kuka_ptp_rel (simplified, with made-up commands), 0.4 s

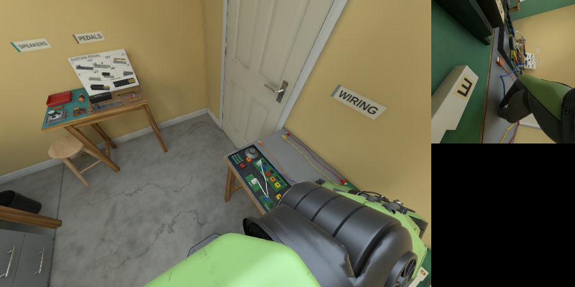R joints -36 52 25 69 -9, 119 -660 13, 53 -48 -70, 68 73 2, 0, tips 14 41 123, 16 59 127, 6 44 70, -10 40 62. Torso joints 791. Base. Head -29 52. Camera 116 -35 738, 55 -30 -78, -48 -88 0

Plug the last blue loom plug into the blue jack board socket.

PTP_REL {A1 -1.29, A2 1.84, A3 -0.94, A4 5.23, A5 1.79}
SET_thumb({thumb_x -0.6, thumb_y -9.7, thumb_z 5.8})
SET_index({index_x -2.0, index_y 9.9, index_z 7.0})
SET_middle({middle_x 0.0, middle_y 0.1, middle_z -3.8})
SET_ring({ring_x 0.0, ring_y 1.2, ring_z -3.8})
